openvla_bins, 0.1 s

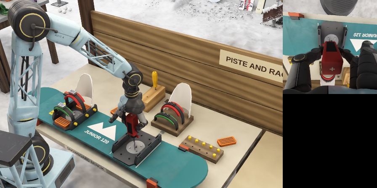R -38 146 1557, 2 81 59, -79 -35 50, 34, tips 0 -28 174, 30 106 172, 0 30 177, -30 95 176. Base. Camera 1239, -6 -81 -58

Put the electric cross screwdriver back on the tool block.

128 128 128 128 128 128 33 128 128 128 128 128 128 128 128 128 128 128 128 128 128 128
